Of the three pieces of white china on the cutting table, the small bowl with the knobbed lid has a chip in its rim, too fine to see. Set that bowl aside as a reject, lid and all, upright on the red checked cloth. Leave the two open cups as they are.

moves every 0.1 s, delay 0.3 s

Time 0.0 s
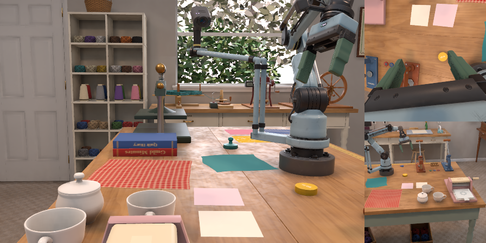C508 R575501428465590473470516594094

hold
R492500498
R480501496501500500500
R466502493
R455503490501500501500
R448504488502500502500
R444506488502499502500
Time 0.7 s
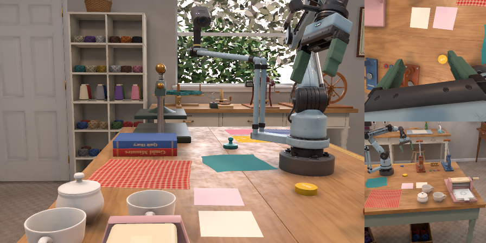C508 R570501427465590474470515594094

R443509488502499501500
R443511488502500501500
R444512487502500502500
R444513487
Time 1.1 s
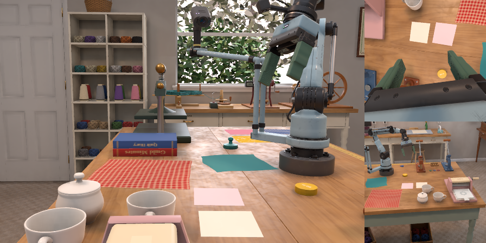C508 R549503422464590476469513594094

R444514488502500502500
R444515488
R445517488502499501500
R446519488502499501500
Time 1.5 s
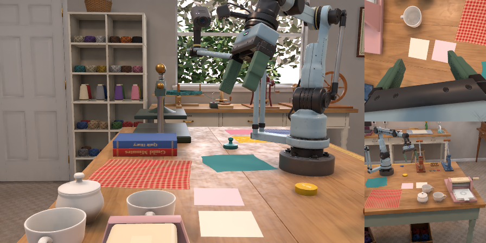C508 R526508417463590478469510594094

R447520487502500502500
R446521487502500502500
R447522488
R448524488501500501500
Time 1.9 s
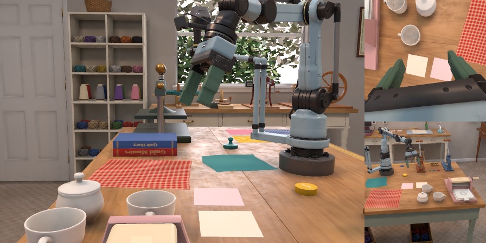C508 R504515413462590481468507594094

R449526488502500502500
R451528488
R455529489502499502500
R460529489
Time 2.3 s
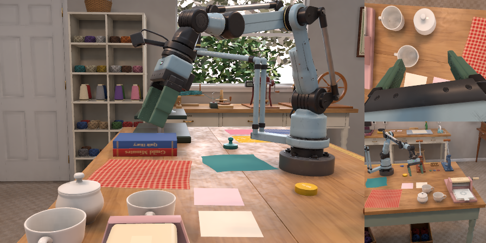C508 R482525408461590483468504595094

R469527491
R477524493501500501500
R486517496
R494508498
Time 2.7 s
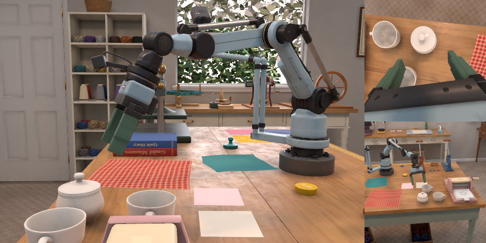C508 R465536404459590485467501594094

hold
hold
hold
hold
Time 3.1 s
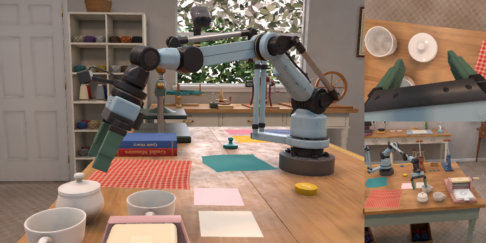C508 R459542403459590486467500594094

R498511497
R495522495
R491530493
R489532493500499500500
R488530494
R489527496
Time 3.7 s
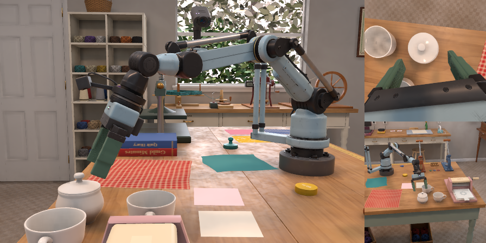C508 R459546402459590486467500594094

R490522496
R491518497
R493514498
R495511499
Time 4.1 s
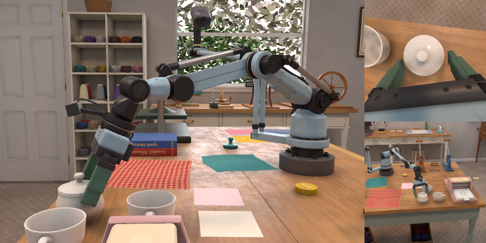C508 R454559399459590485466500594094

R498506499
hold
R500501500
R500500500500500500494
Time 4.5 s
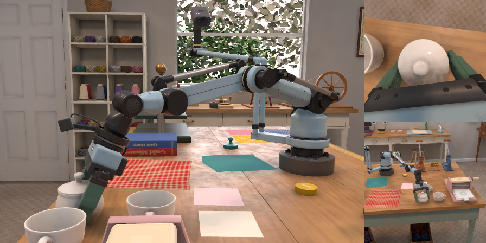C508 R451565398459590485466500594094

hold
hold
hold
R500500500500500500494
hold
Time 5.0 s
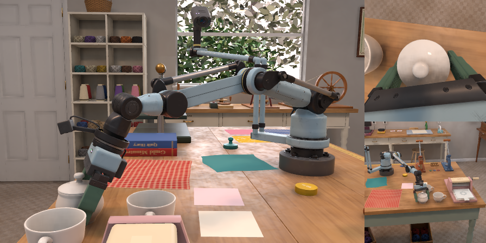C508 R451565398459590485466500594094

hold
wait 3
R500492501
R501484504
R503478514500502500500
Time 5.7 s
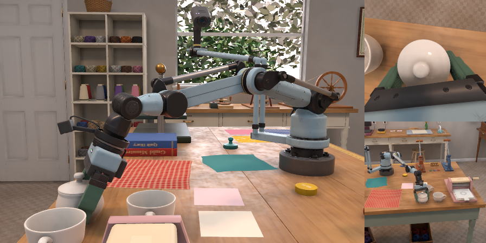C508 R451565398459590485466500594089

R506477526500503500500
R510481539500505500500
R513486548500507500500
R514491554500510500500
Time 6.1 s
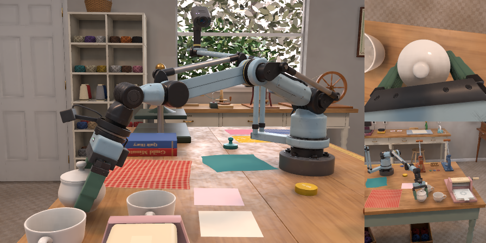C508 R452559402459590486467500595089

R514494556500511500500
R514497556500511499500
R514498557501512499500
R514500556501512499500
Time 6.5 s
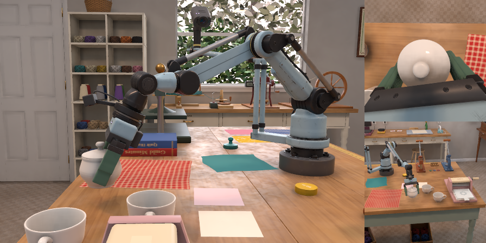C508 R457554422457590490478500598089

R514501556501512500500
R513502555500512500500
R513503555500511500500
R513506550500509500500
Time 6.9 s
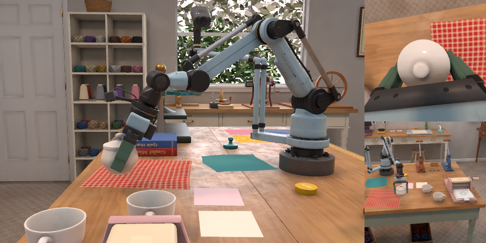C508 R463554444456590497494500600089

R511508544501507500500
R509510537501505500500
R508513530500503500500
R506516521500502500500
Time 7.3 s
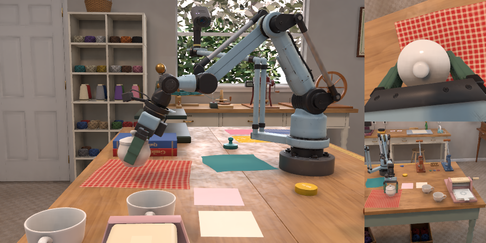C508 R468556466456590503508501600089

R503517513
R501514506
R501511503
hold
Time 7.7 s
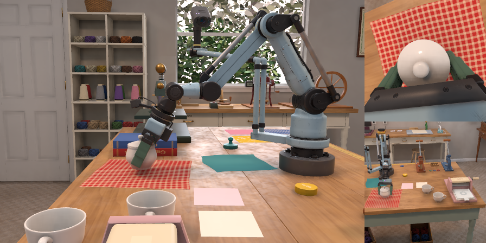C508 R471562477456590505512500599089

hold
R500501499
hold
hold
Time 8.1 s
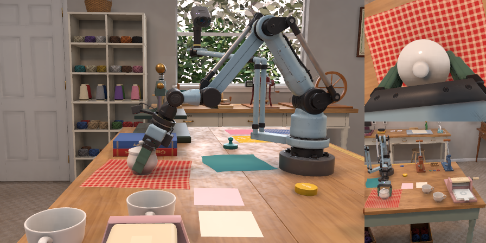C508 R472565478456590505512500599089

R500499500
hold
hold
hold
hold
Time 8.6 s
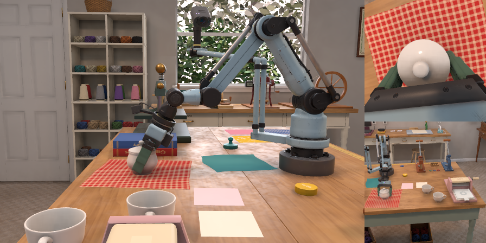C508 R472565478456590505512500599089

R500500500500500500510
hold
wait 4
R501499500
R504492500
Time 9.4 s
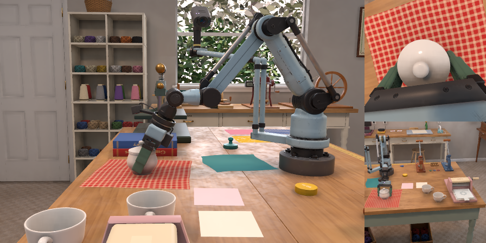C508 R472565478456590505512500599094

R508483499
R512473498
R514465498
R514459498
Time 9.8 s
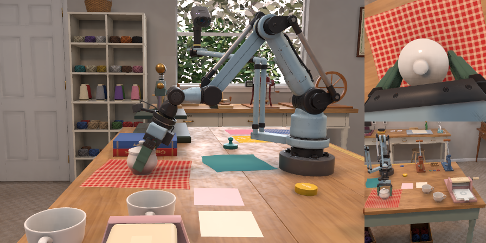C508 R473563478456590505512500599094

R512457499
R509461499
R506469499
R503482499
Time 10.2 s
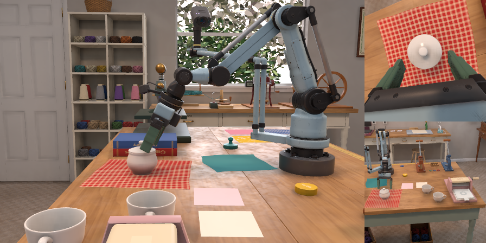C508 R478548477456590505512500599094

hold
hold
hold
hold
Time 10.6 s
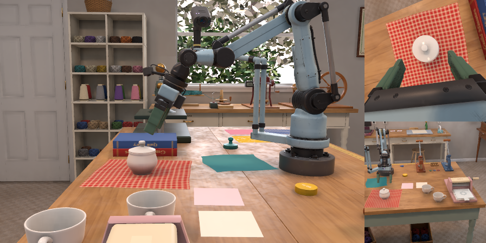C508 R480538477457590505512500599094

hold
hold
hold
hold
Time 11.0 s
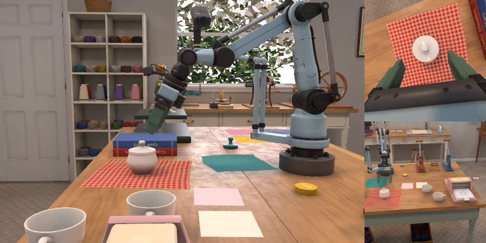C508 R480538477456590505512500599094

hold
hold
hold
hold
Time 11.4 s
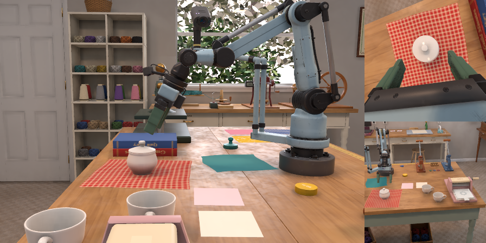C508 R480538477456590505512500599094

done
